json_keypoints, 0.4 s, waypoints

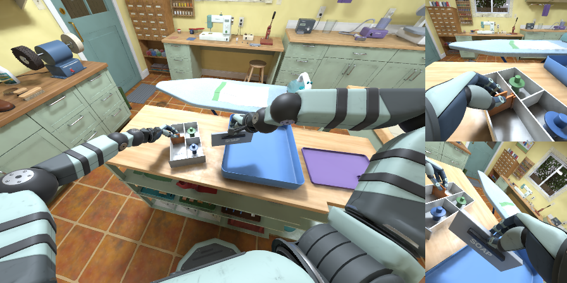R 499 -196 999, 14 17 -98, 99 -10 12, 7, tips 12 34 104, 18 54 107, 3 54 106, -8 34 55. L 649 40 886, -9 -74 -66, -99 10 2, 2, tips 13 -33 105, 19 -48 105, 3 -48 103, -8 -34 56. Base. Head -14 49. Camera 130 -19 1407, 63 -16 -76, -24 -97 0
{"right": {"points": [482.6, -216.6, 1116.1, 486.0, -195.0, 997.3, 512.9, -197.7, 1000.7], "thumb": [12.4, 34.2, 104.4], "index": [18.0, 54.2, 106.7], "middle": [2.5, 54.0, 106.1], "ring": [-8.3, 34.2, 55.4]}, "left": {"points": [660.1, 128.9, 965.3, 638.5, 40.7, 886.0, 660.4, 38.6, 885.6], "thumb": [13.1, -33.5, 104.7], "index": [18.5, -48.1, 104.6], "middle": [3.1, -48.1, 103.3], "ring": [-8.4, -34.0, 56.0]}, "base": [0.0, 0.0, 0.000], "head": [-0.244, 0.856]}

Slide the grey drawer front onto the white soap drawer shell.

{"right": {"points": [481.1, -200.0, 1115.4, 488.1, -177.8, 997.3, 507.8, -179.8, 999.8], "thumb": [11.9, 47.3, 99.5], "index": [18.3, 47.1, 104.3], "middle": [3.0, 48.0, 104.6], "ring": [-8.3, 34.4, 55.5]}, "left": {"points": [660.4, 135.6, 990.1, 635.5, 47.8, 910.9, 664.1, 44.9, 910.3], "thumb": [13.0, -29.0, 104.3], "index": [18.5, -53.7, 105.1], "middle": [3.1, -53.0, 103.8]}, "base": [-0.1, 0.0, 0.000], "head": [-0.242, 0.855]}
